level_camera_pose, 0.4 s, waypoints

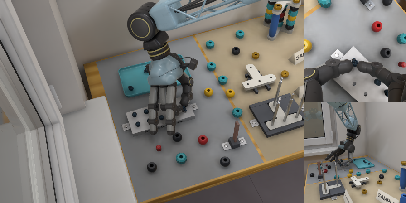R 20 905 687, 31 87 -39, -52 -19 -83, 7, tips 0 -17 159, 30 114 166, 0 14 160, -30 114 165. Base. Camera 1715, -6 78 62, 100 8 0
R505726422531587461448481417007t500500500i500500500m500500500r500500500 B500500500

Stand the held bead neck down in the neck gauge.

R505723422531587461448481417000t500504498i500489506m500494497r500491506
